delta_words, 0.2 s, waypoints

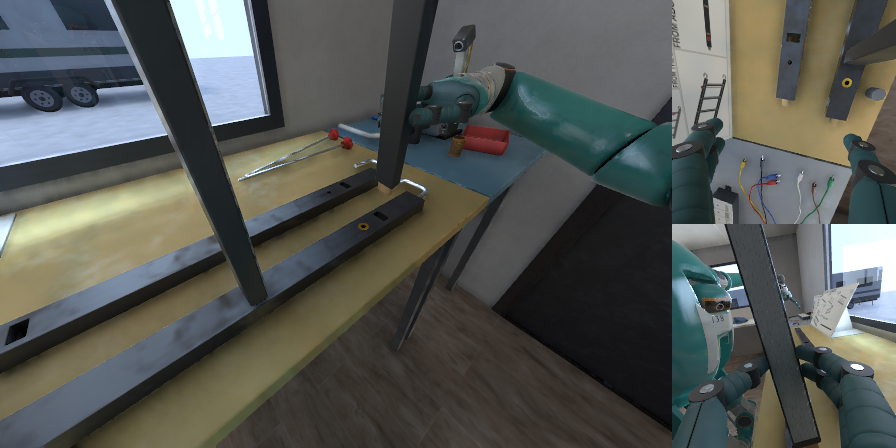R 84 74 300, -79 2 -62, -61 10 78, 28, tips 0 -23 145, 12 20 146, -12 25 147. L -572 91 -147, -18 98 12, 69 21 -69, 126, tips 0 75 145, 12 -74 147, -12 -74 147. Base. Head -40 40. Camera 253, 0 64 77, 100 0 0

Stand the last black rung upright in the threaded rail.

R down 7 tipaway 0 close 15t500535483i500475489m500471489 L right 0i500500500m500500500 B500500500
